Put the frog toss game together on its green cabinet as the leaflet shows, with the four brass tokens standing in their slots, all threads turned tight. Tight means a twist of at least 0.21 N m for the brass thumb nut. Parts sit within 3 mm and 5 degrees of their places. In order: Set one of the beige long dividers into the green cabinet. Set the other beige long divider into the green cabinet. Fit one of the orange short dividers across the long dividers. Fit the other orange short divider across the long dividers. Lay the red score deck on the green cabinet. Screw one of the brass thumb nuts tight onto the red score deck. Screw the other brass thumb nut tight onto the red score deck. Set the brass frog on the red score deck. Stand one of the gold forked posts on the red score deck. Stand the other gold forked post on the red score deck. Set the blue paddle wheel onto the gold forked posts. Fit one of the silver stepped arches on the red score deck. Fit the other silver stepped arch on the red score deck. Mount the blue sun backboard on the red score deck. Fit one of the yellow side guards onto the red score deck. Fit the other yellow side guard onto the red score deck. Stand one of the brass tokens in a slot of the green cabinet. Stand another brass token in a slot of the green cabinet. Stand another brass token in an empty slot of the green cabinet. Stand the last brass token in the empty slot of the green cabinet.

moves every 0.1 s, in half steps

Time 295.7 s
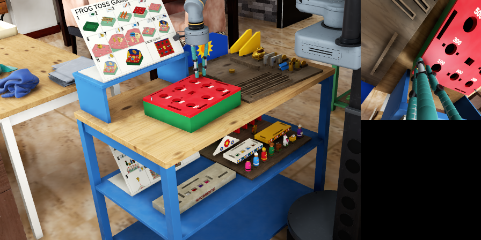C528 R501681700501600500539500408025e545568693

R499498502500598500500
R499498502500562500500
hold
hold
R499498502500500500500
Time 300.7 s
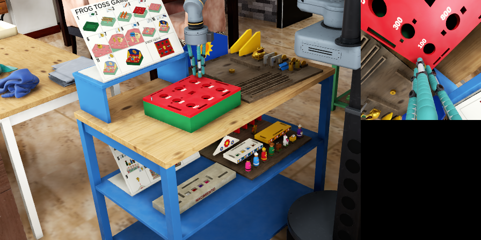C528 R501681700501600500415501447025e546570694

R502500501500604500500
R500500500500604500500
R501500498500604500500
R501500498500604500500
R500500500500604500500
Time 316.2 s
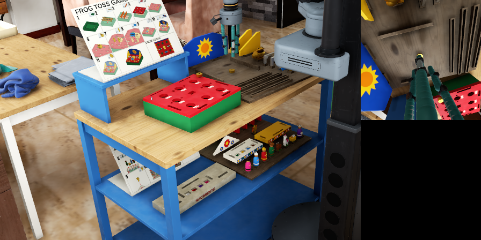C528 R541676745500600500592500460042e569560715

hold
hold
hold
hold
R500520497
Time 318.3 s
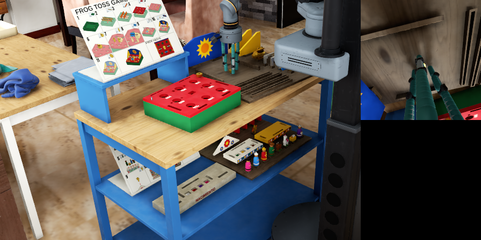C528 R540696744500600499592499460042e563574719

R500504500
hold
hold
R500500500500498500460
R500500500500498500460
R500500500500500500460
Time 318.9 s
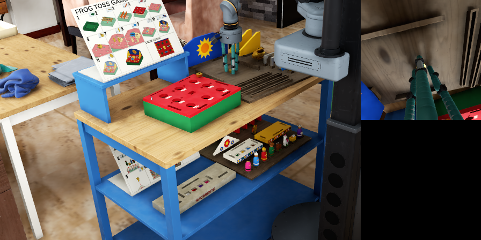C528 R540697744500600500592500461036e563575720

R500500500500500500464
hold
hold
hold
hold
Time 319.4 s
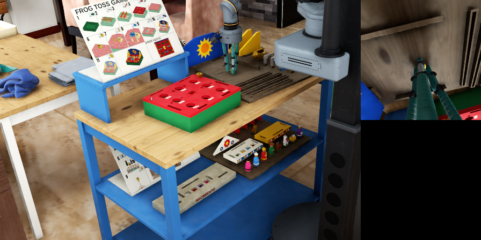C528 R540697744500600500592500461025e563575720

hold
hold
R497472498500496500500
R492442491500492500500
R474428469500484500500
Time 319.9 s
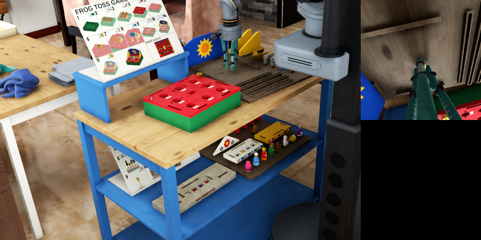C528 R539691744500600500593500463025e564570718

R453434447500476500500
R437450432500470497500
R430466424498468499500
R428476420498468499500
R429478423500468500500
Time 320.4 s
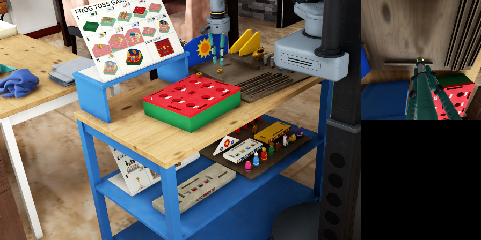C528 R523679726500600500599500489021e555560704

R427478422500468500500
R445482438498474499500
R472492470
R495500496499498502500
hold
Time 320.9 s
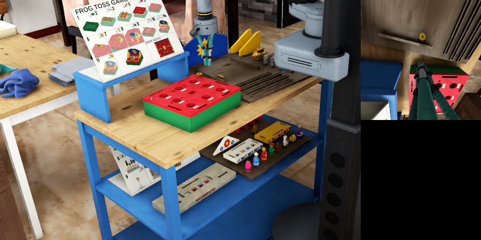C528 R512675714501600500600499507002e548558695

hold
hold
hold
R518508519500510500540
R537516537500522500540
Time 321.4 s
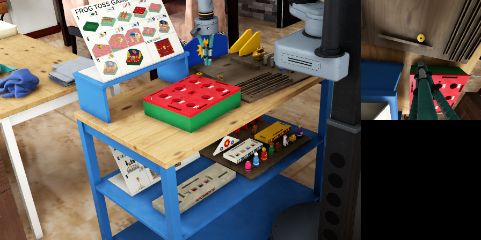C528 R513676715500600500600500504002e548558697

R548520549498530499540
R548522549498534499540
R544532548501536498536
R540540542501532498500
R527544527501522498500
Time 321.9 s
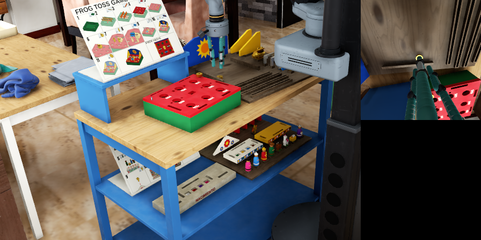C528 R525683728501600499597498474039e554563706

R511542512500514500500
R500526503
hold
hold
hold
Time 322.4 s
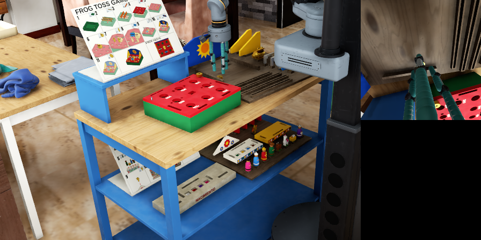C528 R527689729501600499595498469048e553567709

hold
hold
R500510500
R500520500
R500528500
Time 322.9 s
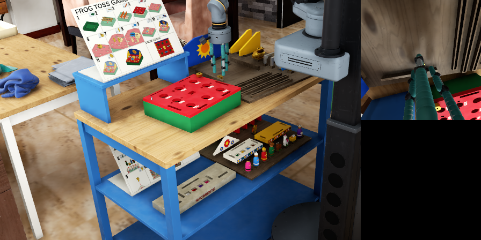C528 R527691729502600499595498469048e553569709

R500530500
R500524500
R500514500
R499506502
hold
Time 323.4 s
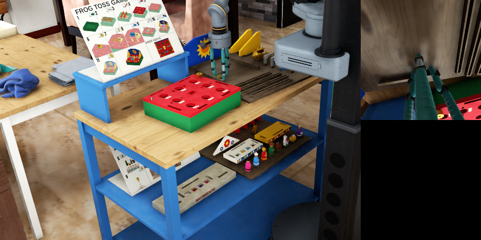C528 R527697729501600499595498469048e551573710

hold
R501500498500500500460
R501500498500500500460
R500500500500500500460
R500500500500500500460
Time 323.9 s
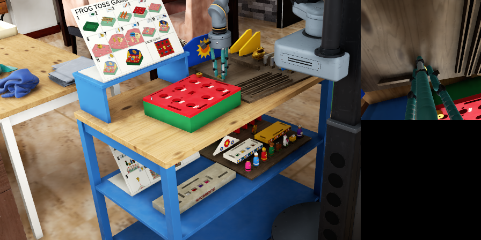C528 R527697729501600499595499469032e551573710

R500500500500500500465
hold
hold
hold
hold
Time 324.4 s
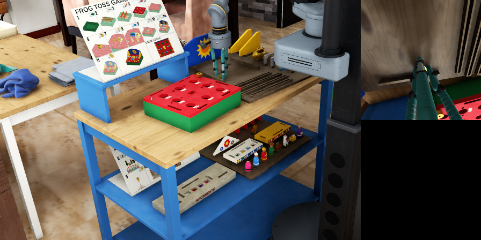C528 R527697729501600499595499469030e551573710

hold
R500474500
R497444498500496500500
R486422486500486500500
R475420470500476500500
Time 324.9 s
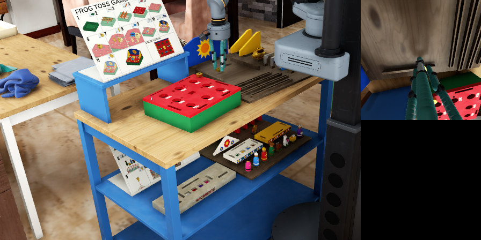C528 R526686728501600500596499473030e553565707

R455432454500470500500
R440448440498468499500
R432464431498468499500
R429476428498468499500
R429484428500466500500
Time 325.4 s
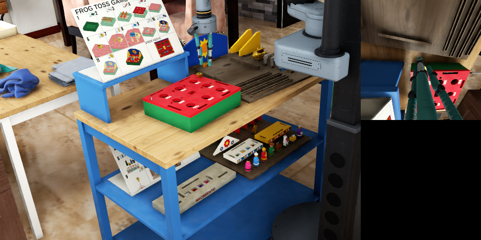C528 R509673711501600500600499505030e546557694

R429488428500464500500
R429488428499464502500
R429488428499464502500
R429488428499464502500e462514455
R431490430500466500500e462520455
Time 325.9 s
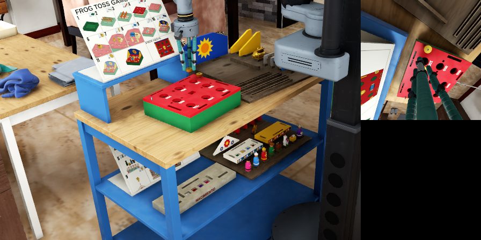C528 R489670691501600500593499538030e535558681

R431490430500466500500
R429488428499464502500
R429488428500464503500
R429488428500464503500
R429488428500466500500
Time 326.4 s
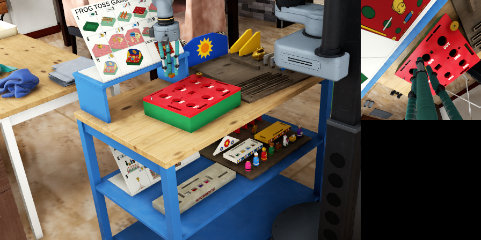C528 R471667672501600500575499566030e523564668

R428490427500468500500
R428496427502468501500
R431504430500468503500
R442522441500472503500
R454540455500478503500
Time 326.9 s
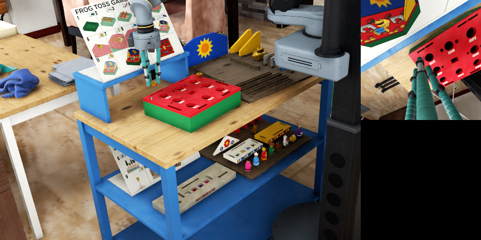C528 R453669654501600500554499584030e509575654

R473548476500484503500
R488542493499490502500
R499524502
R500508503
hold
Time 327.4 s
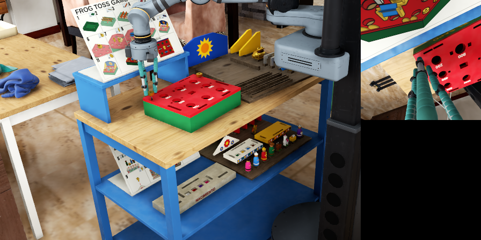C528 R451676653501600499548500588030e506583651

hold
hold
R502506501503500500500
R502510504
R502514501
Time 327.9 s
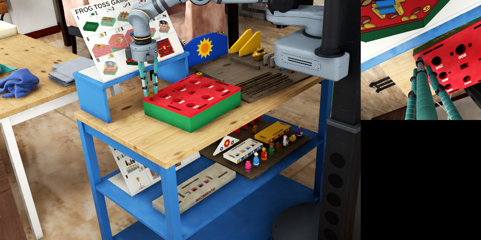C528 R451678653501600501548499588030e506583651

R500514500
R500514500
R500514500
hold
R499506502
hold
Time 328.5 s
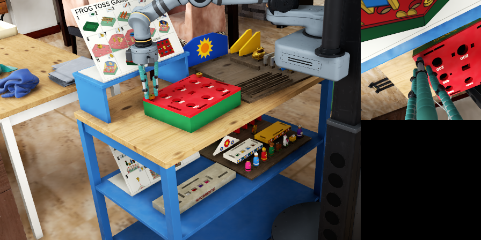C528 R451680653501600501548499588030e505585651

hold
R499506502500500500514
hold
hold
R500500500
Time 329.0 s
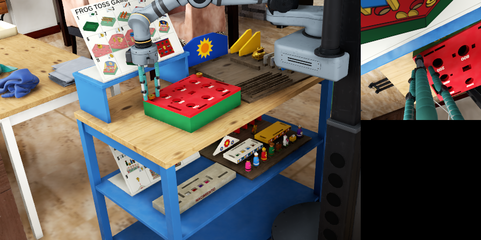C528 R451681653501600501548499588045e505586651

hold
hold
R501500498
R503500492
R507498488
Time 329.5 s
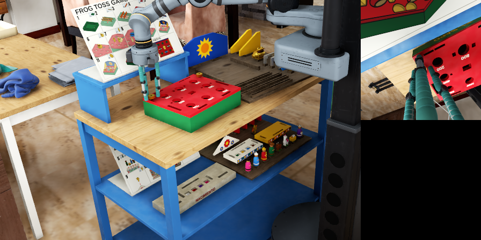C528 R451681652501600501548499588045e506585651

R508498486
R505498491
R504500495
hold
hold
hold
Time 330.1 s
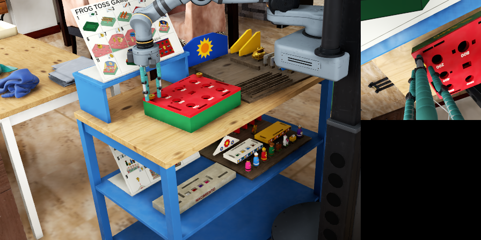C528 R453680650501600501548499588045e506583650

R500500500500456500500
R500500500500412500500
R500500500500396500500
R500500500500394500500
R500500500500394500500
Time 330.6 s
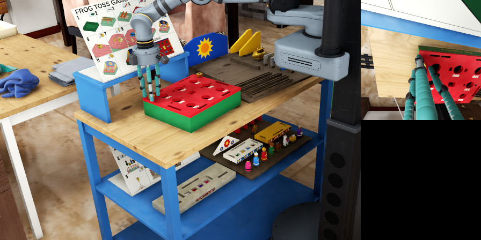C528 R453680650500600501479499598045e507583650

R500500500500394500500
R500500500500394500500
R500500500501394498500
R500500500501394498500
R498500499500394500500
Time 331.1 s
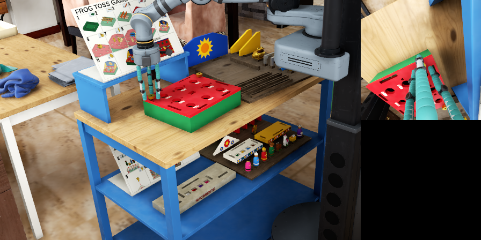C528 R453680650500600501407500536045e506583650

R499500502500396500500
R502500501500402500500
R500500500500438500500
R500500500500478500500
hold
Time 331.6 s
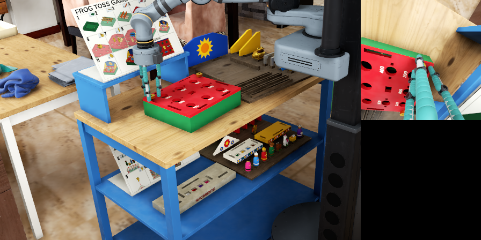C528 R452680650500600500404500471045e507583650

R500500500501500498460
R500500500500500500460
R498500499500500500460
R500500500500502500463
hold
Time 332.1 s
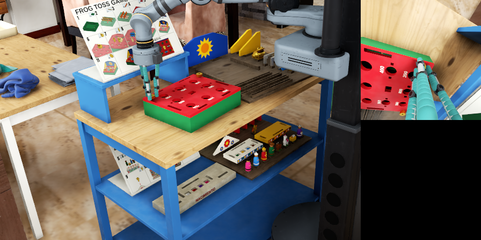C528 R452680650501600500404501471026e506583650

R500500500
Re505508504
hold
hold
hold
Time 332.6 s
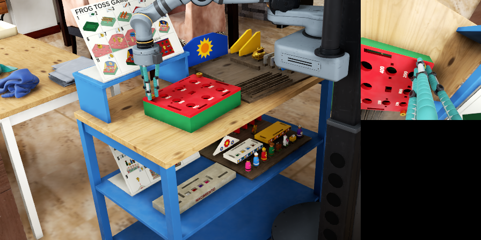C528 R452680650500600500404501471025e507584650

R500502500
R500506500500506500500
R500506500500544500500
R500506500500586500500
R500506500500608500500
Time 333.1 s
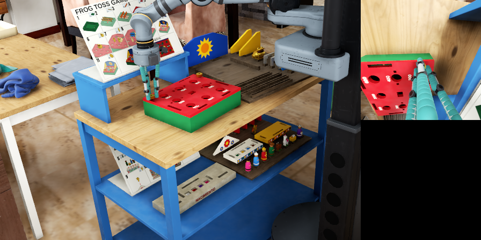C528 R452680650500600500400500502025e507584650

R500506500500612500500
R500506500500612500500
R500506500500610500500
R500506500500610500500
R500506500500612500500
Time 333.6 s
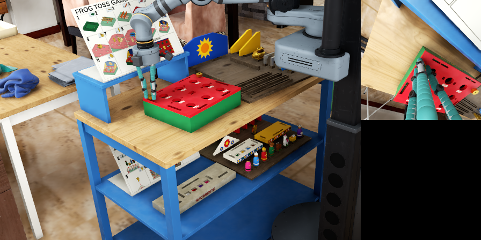C528 R453680650501600501459500591025e506584650

R498506499500612500500
R498506499500612500500
R497506500502612501500e504506501
R497506500502610501500
R499506502499610502500
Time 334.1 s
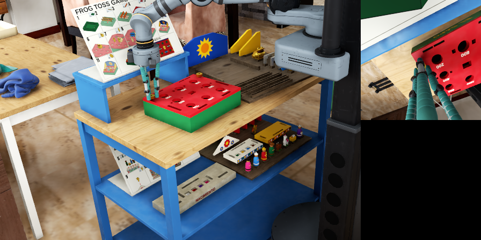C528 R453680650501600501557499582025e506584650

R497506500499612502500
R497506500500612500500
R499506502502612501500
R499506502502610501500
R499506502500610500500
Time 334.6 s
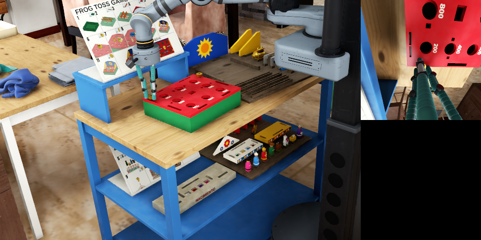C528 R453680650501600501600499494025e506583650

R499506502500612500500
R499506502502612501500e504504501
R499506502502612501500
R499504502500612500500
R499504502500612500500
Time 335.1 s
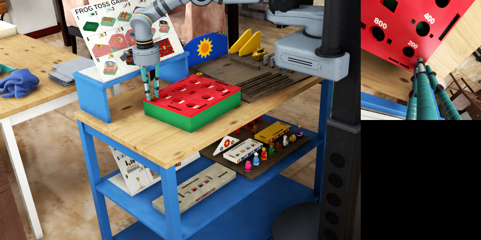C528 R452681650501600500546500411025e506584650

R499504502500604500500
R500504503500566500500
hold
hold
hold
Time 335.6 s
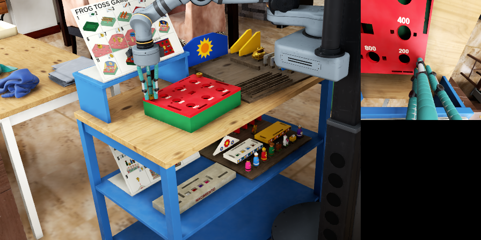C528 R452681650501600500509500400025e506584650

R500504503500458500519
R500504503500414500500
R499504502502398501500
R500500500500396500500
R501500498500396500500
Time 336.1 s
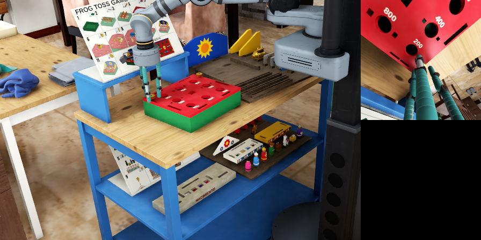C528 R453681650501600501577500436044e506583650

R500500500500396500500
R500500500500396500500
R499500502500396500500
R500500500500396500500
R500500500500396500500e502508504
